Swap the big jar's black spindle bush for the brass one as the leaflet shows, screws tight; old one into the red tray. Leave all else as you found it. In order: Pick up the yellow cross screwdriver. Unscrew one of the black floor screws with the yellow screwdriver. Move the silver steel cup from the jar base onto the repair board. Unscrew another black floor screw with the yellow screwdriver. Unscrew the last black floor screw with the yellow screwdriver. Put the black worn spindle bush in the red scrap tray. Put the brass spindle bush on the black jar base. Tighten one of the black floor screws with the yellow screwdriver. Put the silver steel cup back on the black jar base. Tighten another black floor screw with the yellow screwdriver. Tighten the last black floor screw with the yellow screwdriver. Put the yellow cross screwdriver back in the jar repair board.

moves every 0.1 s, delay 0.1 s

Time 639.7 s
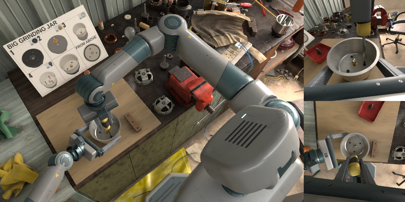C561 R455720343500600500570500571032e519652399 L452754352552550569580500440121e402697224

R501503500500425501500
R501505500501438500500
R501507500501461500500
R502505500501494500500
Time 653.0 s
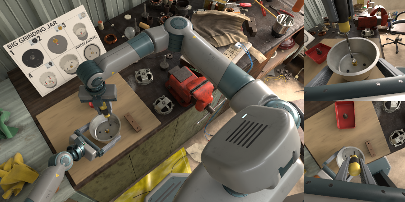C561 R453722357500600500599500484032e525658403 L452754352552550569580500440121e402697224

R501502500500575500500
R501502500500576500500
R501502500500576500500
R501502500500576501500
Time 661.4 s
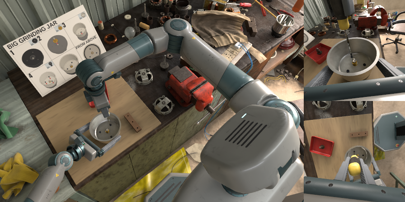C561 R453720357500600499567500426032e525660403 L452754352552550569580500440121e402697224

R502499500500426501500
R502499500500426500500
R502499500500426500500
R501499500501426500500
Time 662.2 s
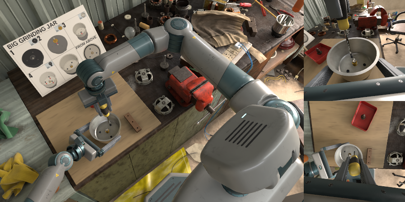C561 R454720357500600499573501569032e525659404 L452754352552550569580500440121e402697224

R501504500501431500500
R501506499500452500500
R501506499500480500500
R502504500500516500500
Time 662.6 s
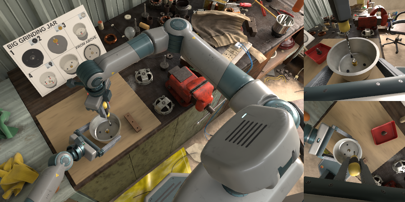C561 R453722357500600500520500598032e524660403 L452754352552550569580500440121e402697224

R502502500500545501500
R502502500500564501500
R501502500500572500500
R501502500500575500500
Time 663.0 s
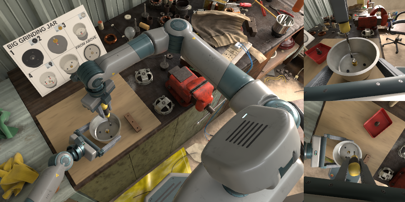C561 R454722357500600500571500570032e525660403 L452754352552550569580500440121e402697224

R501502500500576500500
R501502500500576500500
R501502500500575501500
R501502500500575501500
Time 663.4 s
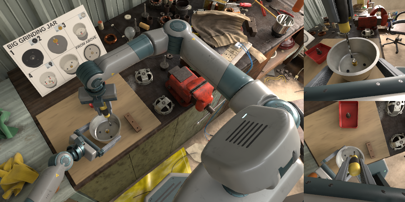C561 R453722357501600500600499492032e524661403 L452754352552550569580500440121e402697224

R502502500500576501500
R501502501500576501500
R501502501500576500500
R501502501499575500500
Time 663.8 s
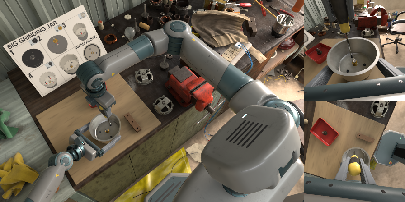C561 R453722357500600500560500420032e524662403 L452754352552550569580500440121e402697224

R502502500500576500500
R502502500500576501500
R502502500500576500500
R502502500500575500500
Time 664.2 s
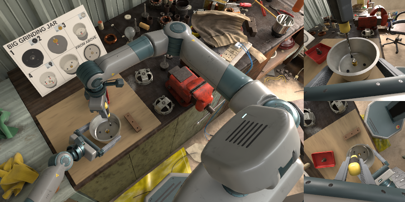C561 R453722357500600500479500402032e524663403 L452754352552550569580500440121e402697224

R501502500500575500500e499503499
R502502500500575500500
R502502500500576500500
R502502500500576500500
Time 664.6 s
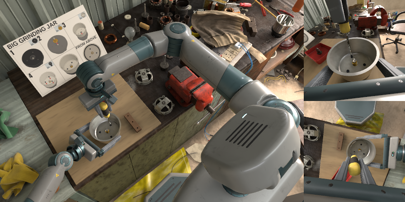C561 R453722357500600500413500451032e524664403 L452754352552550569580500440121e402697224

R502502500500576500500
R502502500500572500500
R502501500500552500500
R502499500500525500500e501497501
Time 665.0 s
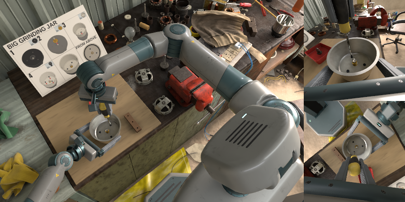C561 R453722357500600500404500527032e524665403 L452754352552550569580500440121e402697224

R502496500500488500500e501484502
R502492500500458501500e502480503
R501491500500438500500
R501493500500430500500
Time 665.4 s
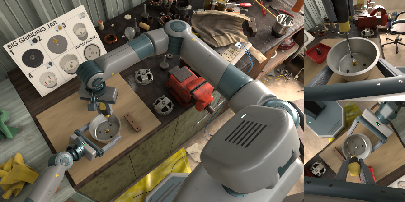C561 R453721357500600500401500486032e525660403 L452754352552550569580500440121e402697224

R501496500500427500500
R501499500500426501500
R502499500500426501500
R502499500500426501500
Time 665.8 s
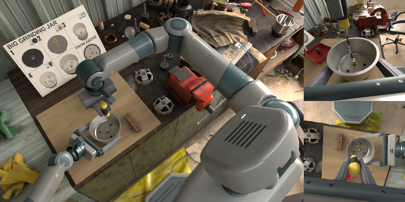C561 R453720357500600500436500423032e525659403 L452754352552550569580500440121e402697224

R502499500500426500500
R501499500500425500500
R501499499500425500500
R501499499500426500500
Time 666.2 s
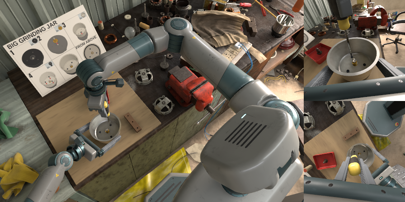C561 R453720357500600500516500401032e525659403 L452754352552550569580500440121e402697224

R502499499500426501500
R502499500500426501500
R502499500500425500500
R502499500500425500500
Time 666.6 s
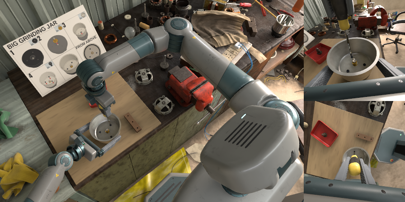C561 R453720357500600500585500447032e525659403 L452754352552550569580500440121e402697224

R501498500500426500500
R501498500500426500500
R501498500500426500500
R502499500500426501500
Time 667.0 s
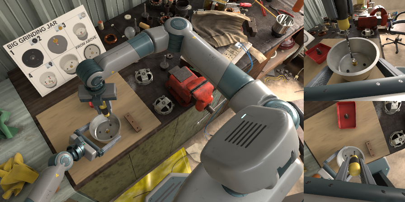C561 R453720357500600500596500529032e525659403 L452754352552550569580500440121e402697224

R502499500500426501500
R502501500500425501500
R502503500501428500500
R502506500501447500500
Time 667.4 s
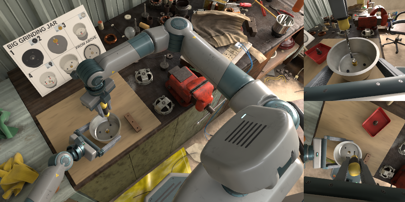C561 R453721357500600499542501591032e525659404 L452754352552550569580500440121e402697224

R501507500500470500500
hold
hold
R502502499
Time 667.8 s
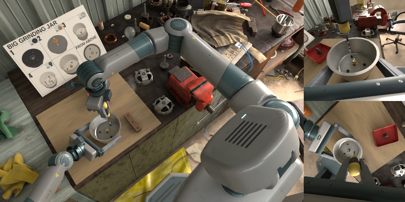C561 R453722357500600500517500599032e525659403 L452754352552550569580500440121e402697224

hold
hold
R501502500500524500500
R501502500500548500500
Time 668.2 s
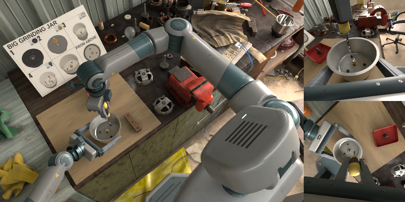C561 R453722357500600500528500596032e525659403 L452754352552550569580500440121e402697224

R501502500500566500500
R502502500500573501500
R502502500500575501500
R501502500500575501500
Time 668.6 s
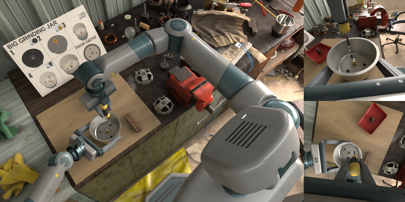C561 R453722357500600500583500555032e525660403 L452754352552550569580500440121e402697224

R501502500500575500500
R501502500500575500500
R501502500500576500500
R501502500500576501500
